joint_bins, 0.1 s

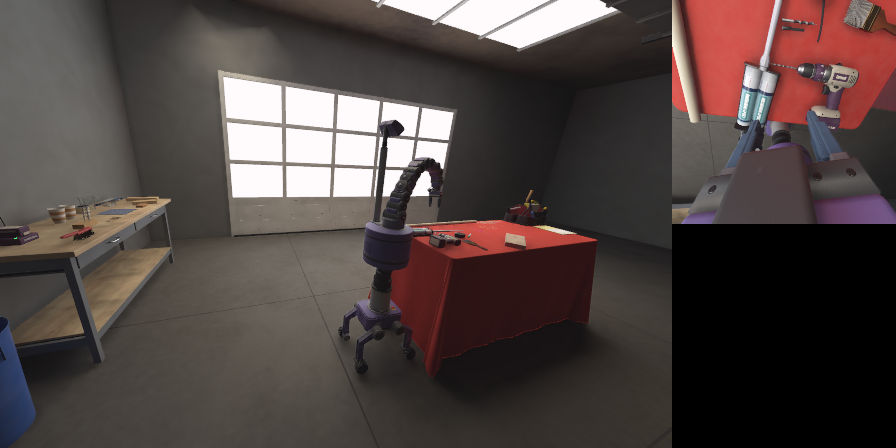R joints -22 11 0 17 -6 27 0, 539 169 278, -1 -12 -99, 39 -92 10, 64. Torso joints 172. Base. Camera -897 -1333 624, 33 90 -28, 94 -33 5

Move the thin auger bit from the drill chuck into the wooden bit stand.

127 131 128 127 123 128 106 174 128 128 128 128
